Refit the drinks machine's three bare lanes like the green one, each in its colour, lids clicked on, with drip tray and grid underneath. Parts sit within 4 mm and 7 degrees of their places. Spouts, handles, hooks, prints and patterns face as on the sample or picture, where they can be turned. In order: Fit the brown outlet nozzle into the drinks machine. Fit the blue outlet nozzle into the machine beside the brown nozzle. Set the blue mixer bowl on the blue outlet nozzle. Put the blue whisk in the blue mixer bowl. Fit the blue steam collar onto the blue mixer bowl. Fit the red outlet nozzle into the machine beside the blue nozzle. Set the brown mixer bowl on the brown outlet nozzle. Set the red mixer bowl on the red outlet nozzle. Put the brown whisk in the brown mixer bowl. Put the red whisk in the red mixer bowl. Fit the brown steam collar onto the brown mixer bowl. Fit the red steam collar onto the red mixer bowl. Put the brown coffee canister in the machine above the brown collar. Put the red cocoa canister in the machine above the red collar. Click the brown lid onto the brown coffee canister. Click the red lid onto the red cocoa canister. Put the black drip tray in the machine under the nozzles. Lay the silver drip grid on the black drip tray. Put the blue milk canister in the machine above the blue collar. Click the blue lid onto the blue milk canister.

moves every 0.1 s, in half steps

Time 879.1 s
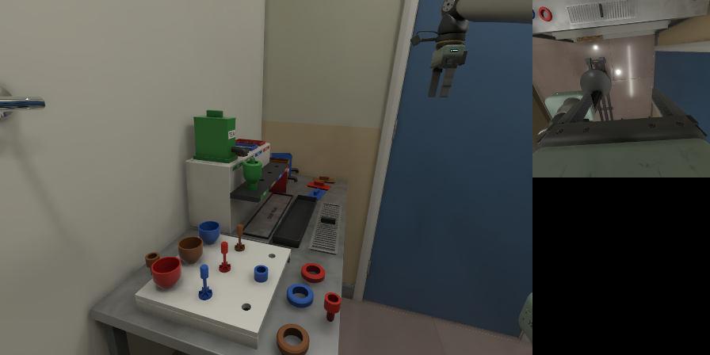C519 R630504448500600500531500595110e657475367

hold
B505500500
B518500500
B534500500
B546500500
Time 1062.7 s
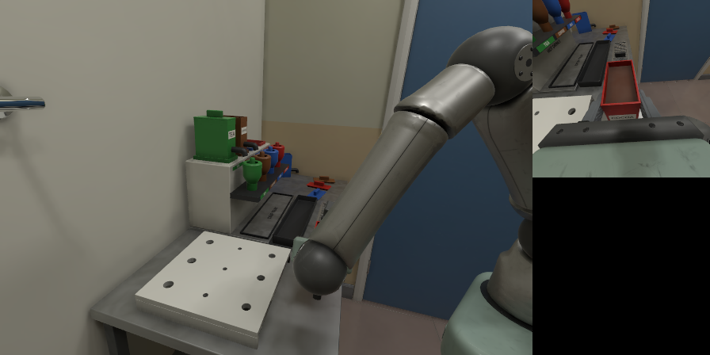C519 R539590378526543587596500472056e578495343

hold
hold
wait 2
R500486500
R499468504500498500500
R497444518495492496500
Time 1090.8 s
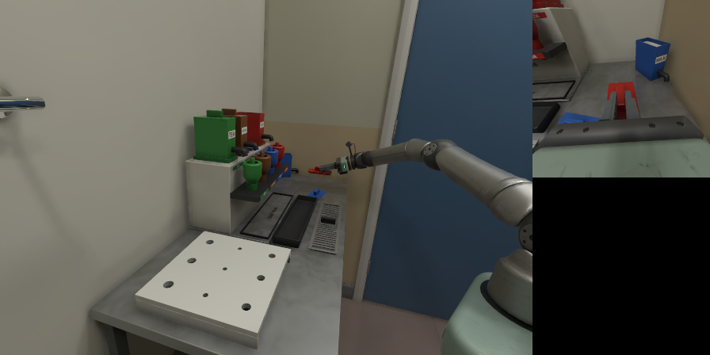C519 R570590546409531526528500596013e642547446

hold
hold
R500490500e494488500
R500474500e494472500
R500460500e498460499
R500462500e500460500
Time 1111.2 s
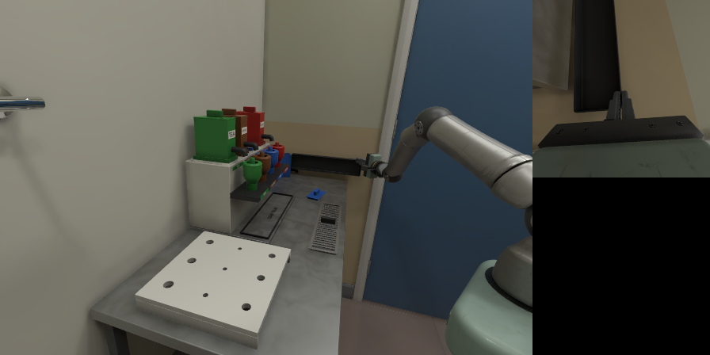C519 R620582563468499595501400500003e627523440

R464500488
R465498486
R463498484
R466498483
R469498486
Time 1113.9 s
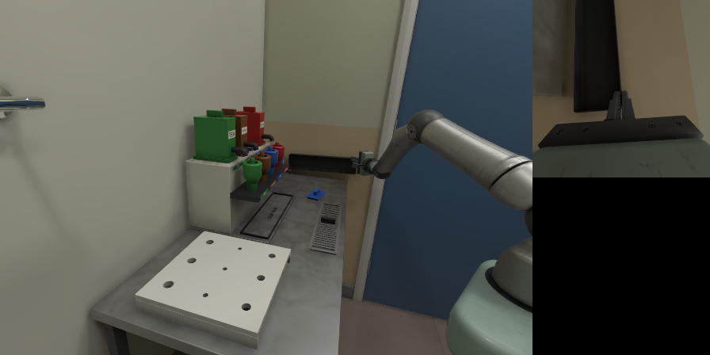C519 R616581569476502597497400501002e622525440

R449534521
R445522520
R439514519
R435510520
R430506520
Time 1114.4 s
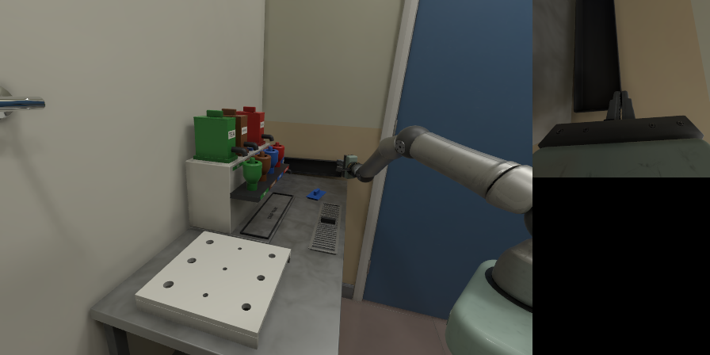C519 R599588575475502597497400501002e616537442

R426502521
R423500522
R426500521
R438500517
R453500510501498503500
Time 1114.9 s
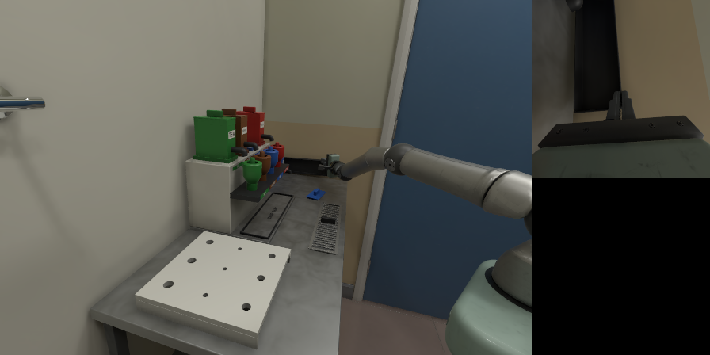C519 R580588581475502597497400501002e610551442

R474498501501494503500
R487498495499492502500
R496498494499492502500
R497498492501490503500
R497498492502486501500
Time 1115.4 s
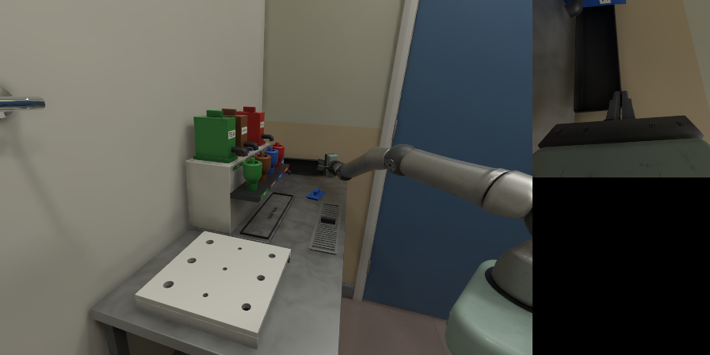C519 R577588579468502595497400501003e610551442

R496498494500486500500
R495498496499484502500
R495498496499484502500
R493498495500484500500
R491498495502484501500
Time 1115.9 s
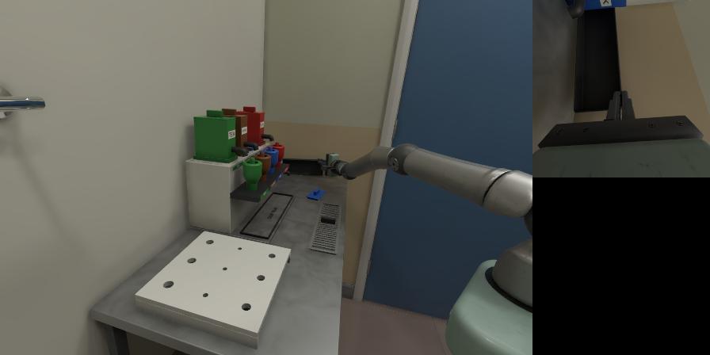C519 R575588579457502590496400501003e614551443

R493498495501484503500
R493498495499486502500
R493496497500488500500
R493498495500490500500
R501500498501496503500
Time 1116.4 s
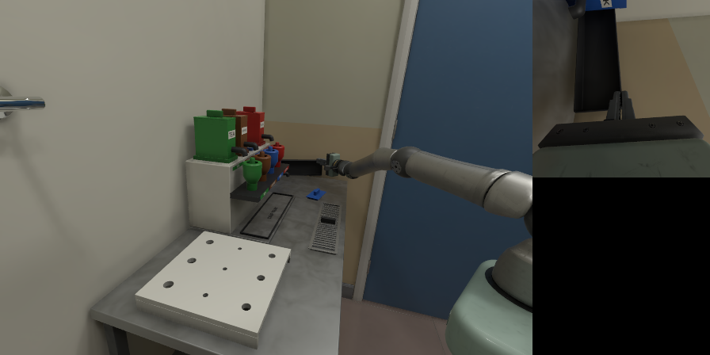C519 R574588578448503585496400501003e617554444

hold
R500498500
hold
R500498500
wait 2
R499496497499498502500
R498494495497496501500e508486501
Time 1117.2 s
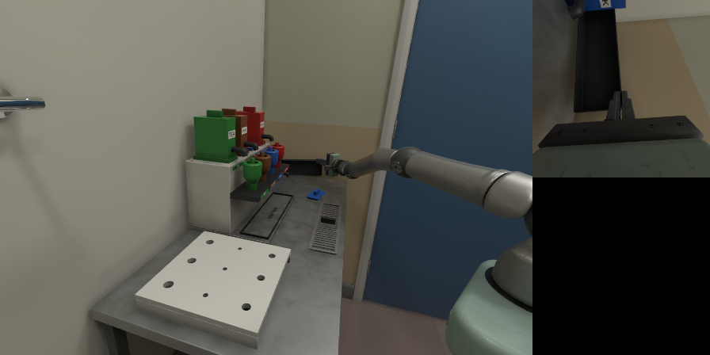C519 R574588578448503585496400501003e617553444

R497490492497494501500
R497492490495492502500
R494494489497488503500
R491494486499486502500
R493496478499488502500
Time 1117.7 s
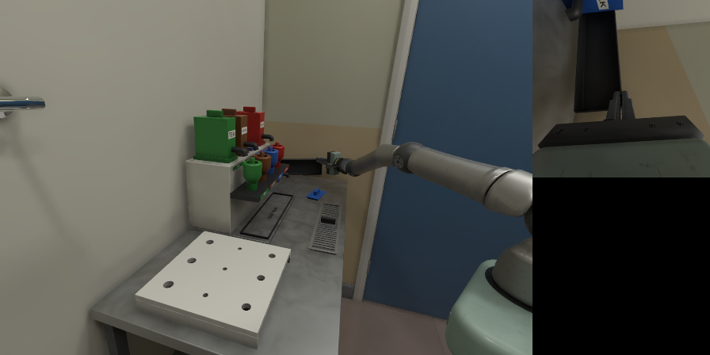C519 R573586575442505582495400503003e618550444

R496494473
R500494461499500502500
R502496449499506502500
R503496437497512501500
R502496428497516501500
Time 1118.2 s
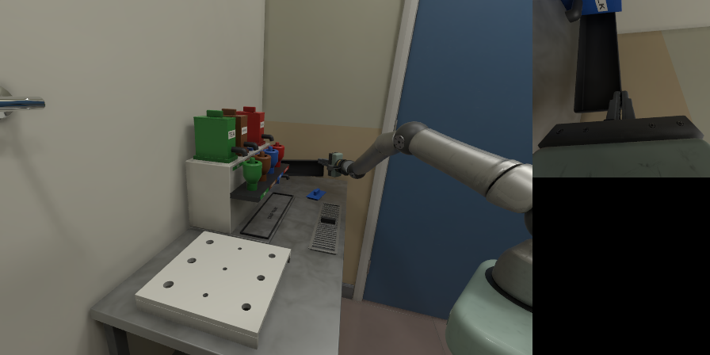C519 R573585564448505585495400503003e612532439

R500496423497516501500
R498496422499518502500
R495496423499518502500
R493496424497518501500
R490496425497518501500
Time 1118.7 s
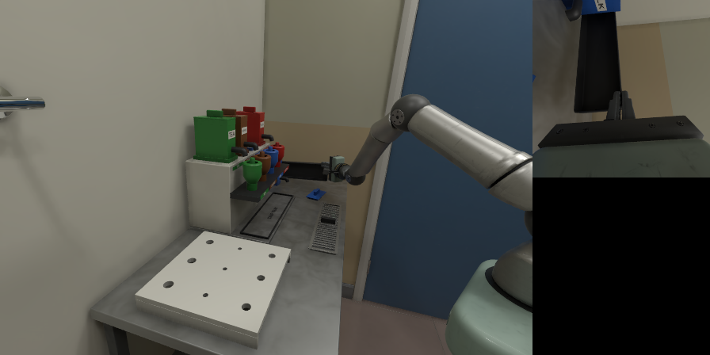C519 R573584545465506593496400504003e600514427

R486496426500518500500
R483498427500518500500
R482498431499518502500
R481496439499516502500
R482496452499512502500
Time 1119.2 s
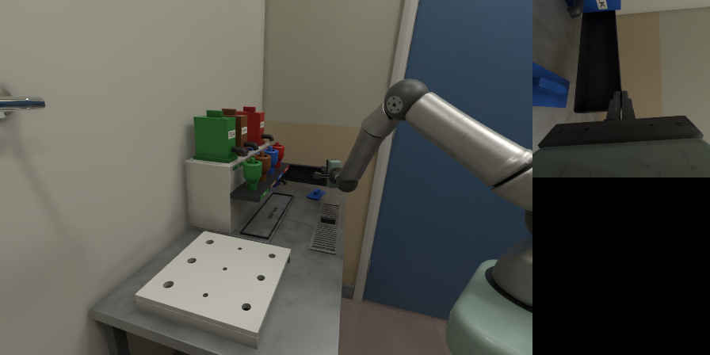C519 R570583524488507599495400506003e589506413

R487498467499506502500
R491500479499502502500
R493498491
R494498498501498503500
hold
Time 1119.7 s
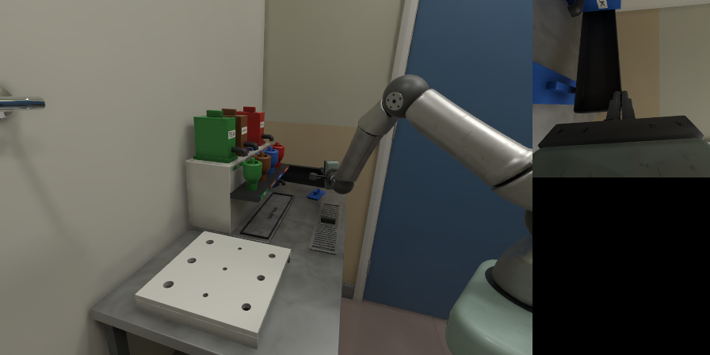C519 R568583519493507599496400507003e586505410

hold
R500498500
hold
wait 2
R512496492
R526494482502500501500
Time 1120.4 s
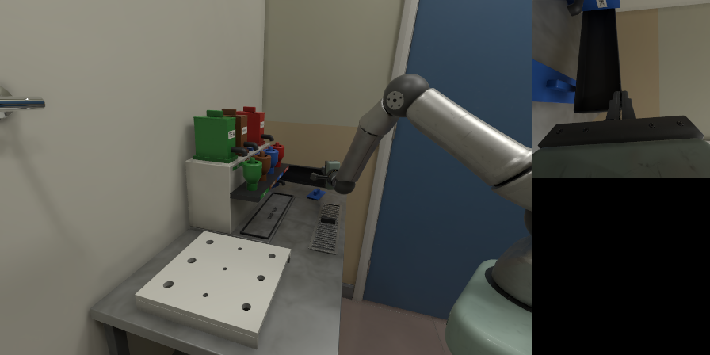C519 R569583517492507599496400507003e587504410

R547492467
R564490456
R575486450e532462489
R580486447e534462490
R581486445e532466489
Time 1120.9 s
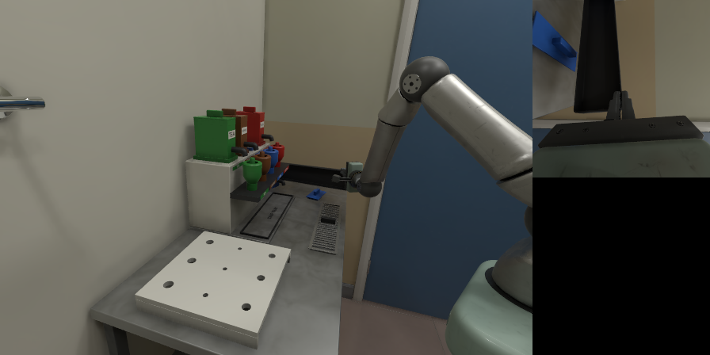C519 R588580504492507599496400507003e593495407

R576486448e529470492
R561490464503502503500e523480496
R544494480505502508500e513494505
R522496509508502518500e508510518
R503500531510502525500e504522529
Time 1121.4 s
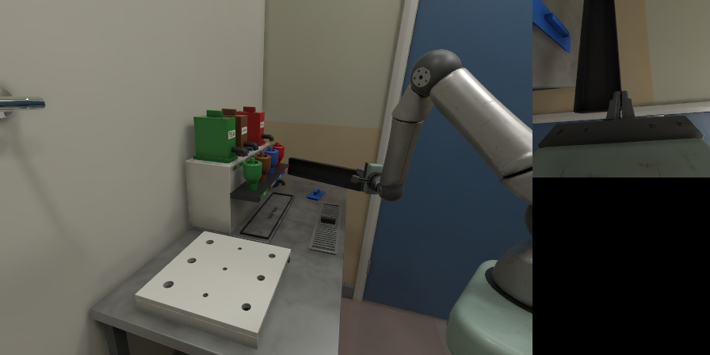C519 R600578500492503600505400503003e599491407

R488504549512502530500e498534538
R479506554512500535500e497540542
R477508553512498537500e499542540
R477508549512498537500e501540537
R474508535507500537500e503532527
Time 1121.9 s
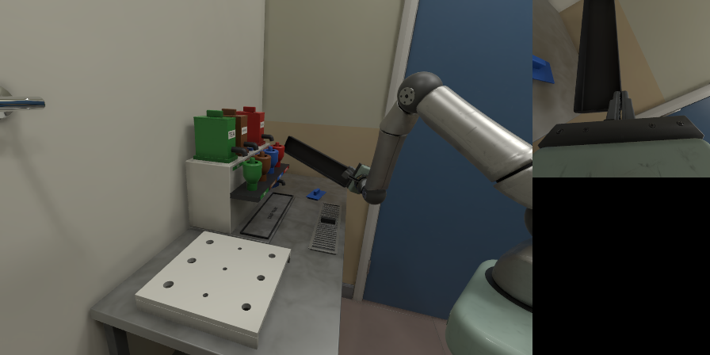C519 R594580513494490599537408493003e599502418

R473508520505500538500
R471506497501500537500
R471506480496502537500
R470502467495504536500
R470504461493504536500
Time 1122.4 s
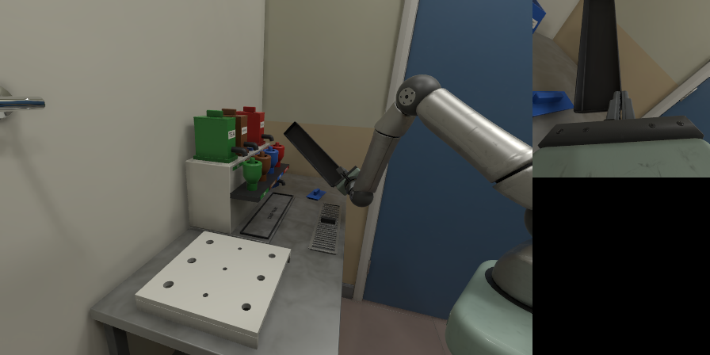C519 R586582510500492600567426494003e599504419

R469504454491506535500
R470504445488506536500
R468506438488506536500
R468504434489508534500
R467506429488510532500
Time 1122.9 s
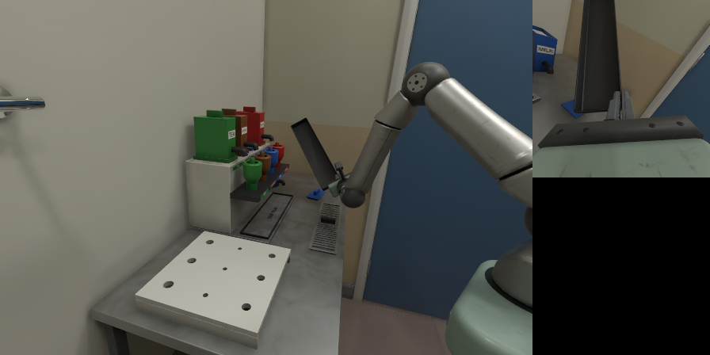C519 R578583493509505599587451495003e598497413

R468506428487510534500e500478478
R465506429487510534500e502480479
R466506427489510534500e496482477
R465506424490512532500e492484476
R463508424488512532500e493486478
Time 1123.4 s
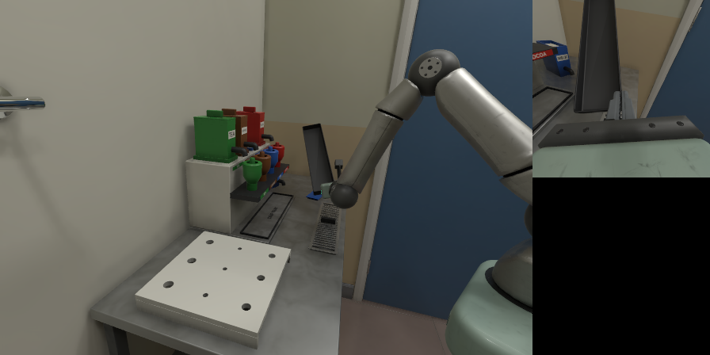C519 R568585473516522596597480488003e597491406

R463508424488512532500
R462508421488512532500
R460510420488514532500
R457510421488514532500
R453512422488512532500
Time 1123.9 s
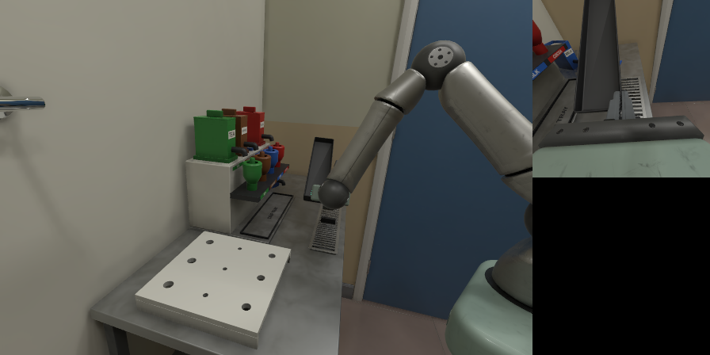C519 R557588451519541589597508476003e595488400

R448514422488512532500
R440516421488512532500e478508490
R433518423488512530500e474514494
R422522436489508528500
R408528450490502526500
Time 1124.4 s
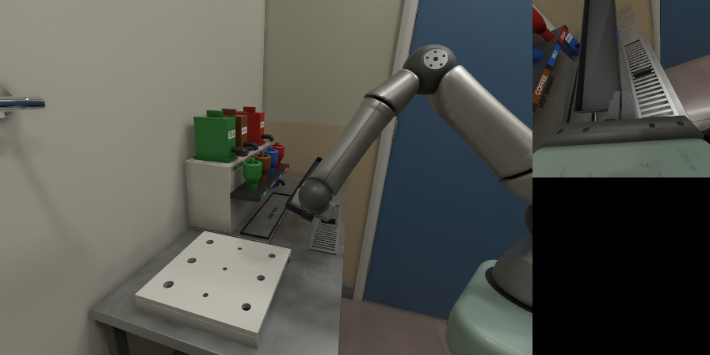C519 R539594431514557581588531463003e589491397

R398534469491494522500
R395536488495488519500
R400534493495488518500
R407530490496488516500
R433522491498490510500
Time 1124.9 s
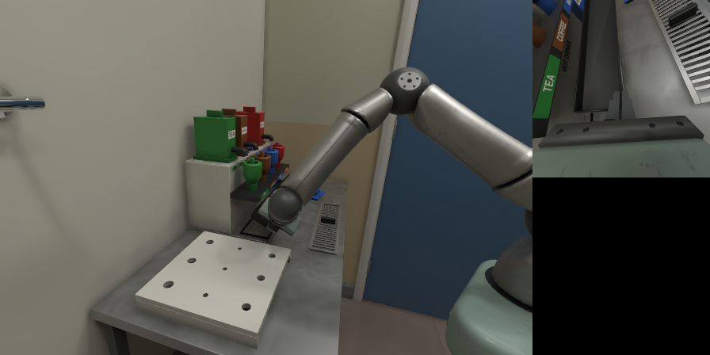C519 R512603426497564577584543468003e578502397

R459512495500494506500
R483504500
R494500500
Re500506504
hold
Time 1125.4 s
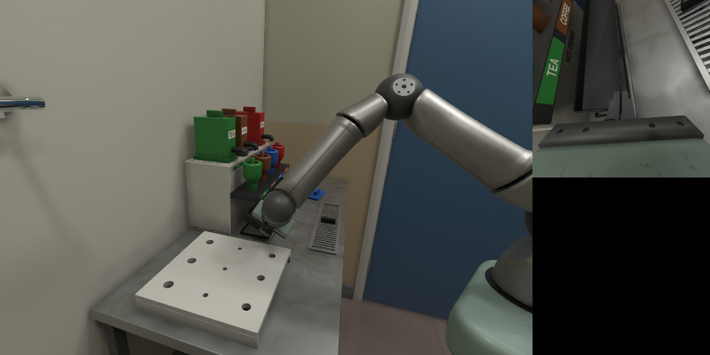C519 R508604426494564577584544469003e576505398

hold
hold
R502500501504500500500
hold
R500498500
hold
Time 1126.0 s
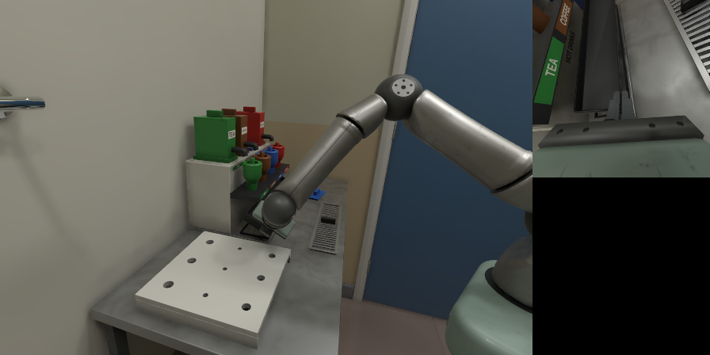C519 R508604426494563577584545470003e576505398

hold
hold
R501500503501500498500
R501502503500498496500
R501506503
R500506500501500496500
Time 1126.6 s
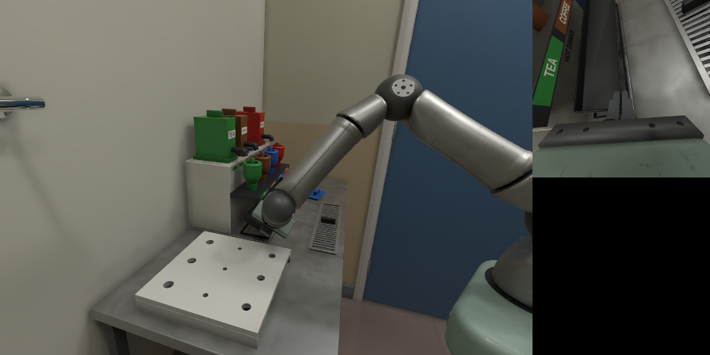C519 R508605426495564576585543470003e576506398

R500508500502502494500
R500506500500500494500
R499502497
R500500496499500497500
R498500493497500497500
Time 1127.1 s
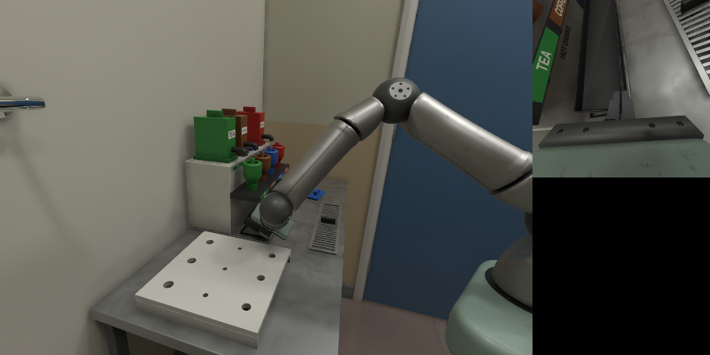C519 R508607426498566576587539469003e575507398

R500500494497500497500
R503500493497500497500
R503500493495500496500
R505502491494500498500
R507502492494502498500
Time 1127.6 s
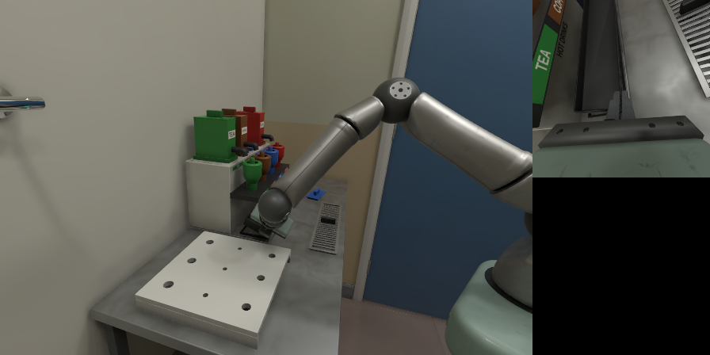C519 R509607426499568574588535468002e575507399

R507502492494502498500
hold
hold
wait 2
R505504493494506500510
hold
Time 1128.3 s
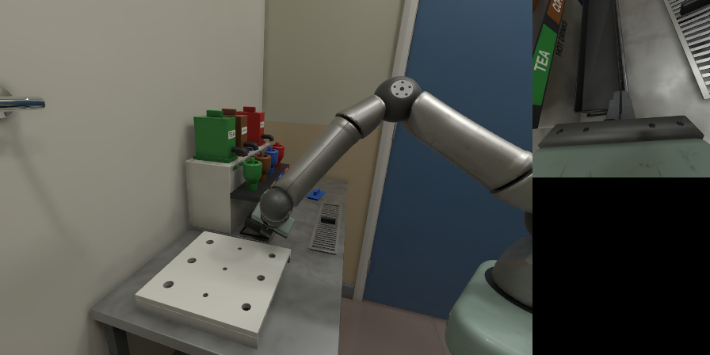C519 R509607425499569573589534469002e576506399

hold
hold
R503502499498502499503
hold
R503502499500502500506
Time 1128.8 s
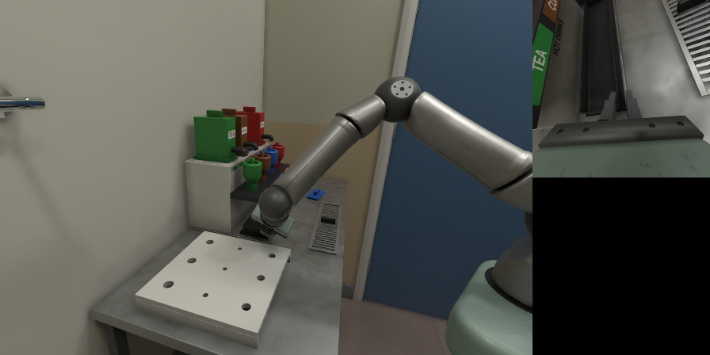C519 R509607425500570571588533467017e576507400

hold
hold
hold
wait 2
R500488494
R501472485
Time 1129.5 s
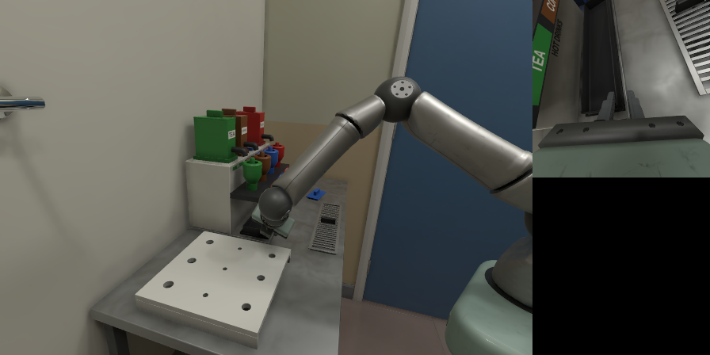C519 R510606424501570571588533466023e576506399

R503458480501496498500
R507454481501492498510
R519464495503484497500
R531482510506476496500
R539496521507468494500
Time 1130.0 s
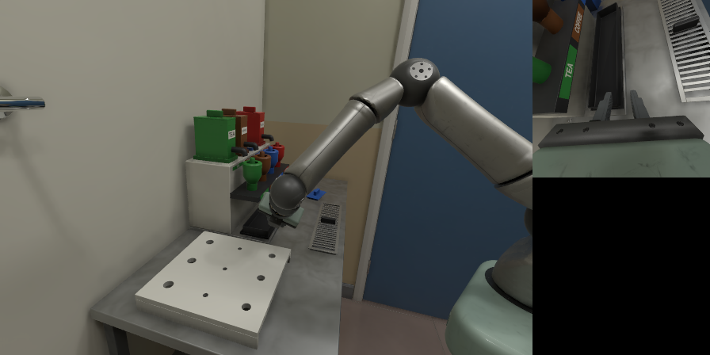C519 R514597422493569573592532478033e583497397

R544502525507464494500
R545504528507464494500
R544504525507464494500e548472514
R544504525507464494500e549474517
R546502526507464494500e549474512
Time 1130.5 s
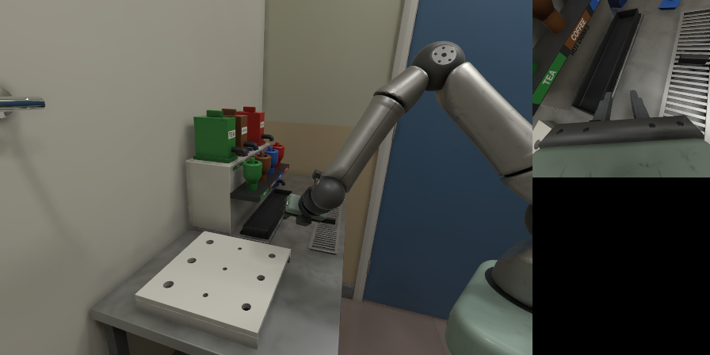C519 R525598428474565571596528510033e596488400

R544502525507464492500e550476511
R545504524507462492500
R546504524507462494500
R546504524507464494500
R544504524507464494500
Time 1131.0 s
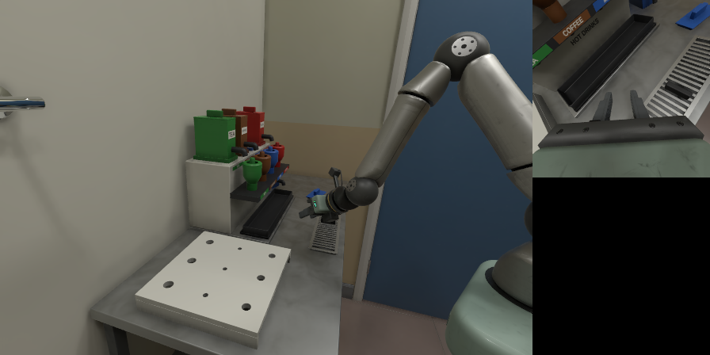C519 R537598435454563563588520544033e610483404

R545506524507462494500
R546504524507462494500
R545504522507464494500
R545504522507464494500e578506530
R545504522507462494500
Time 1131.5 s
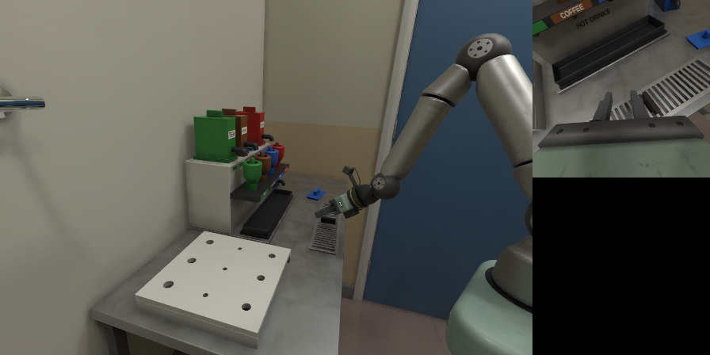C519 R551600442437563546566510575033e629482411

R547504522508462495500
R546504520508462495500
R544504519507464494500
R540504518506468496500
R529504513503476497500
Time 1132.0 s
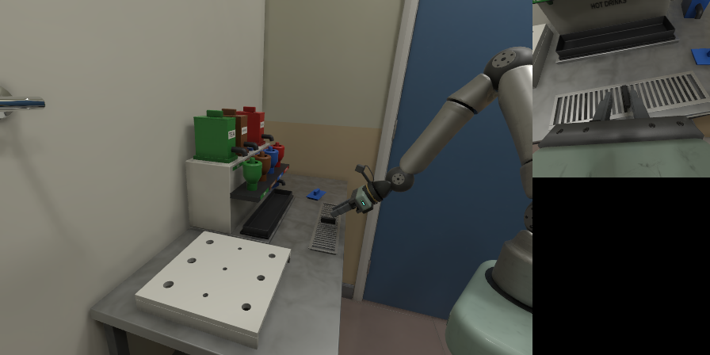C519 R564601447428564528537502593033e653488417

R518502509503486497500
R507500503
R502500501500498500500
hold
hold
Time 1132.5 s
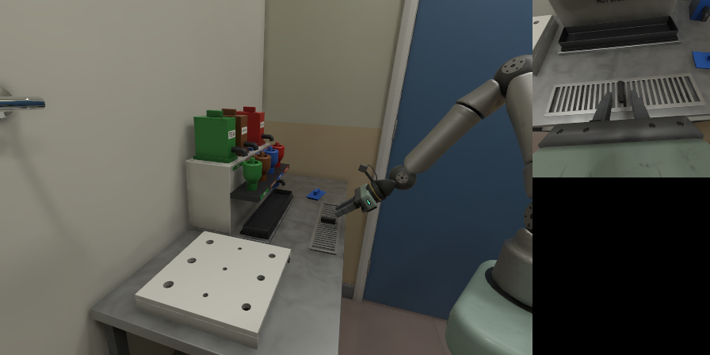C519 R566601448427564524531500595033e660490419

hold
hold
hold
R492508503
R483518504
R474530507
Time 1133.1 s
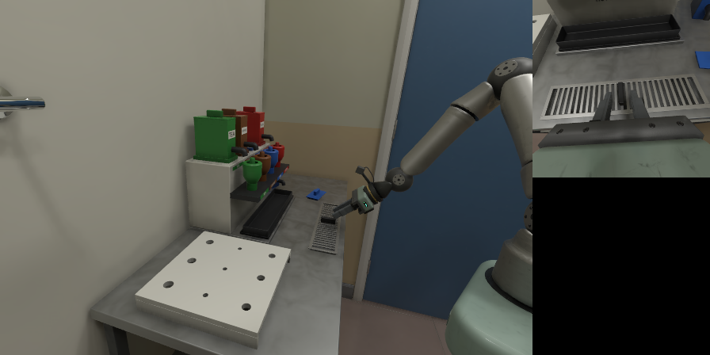C519 R564604449427564524531500595033e658492420

R469534507
R473532509
R483524506
R492512503
hold
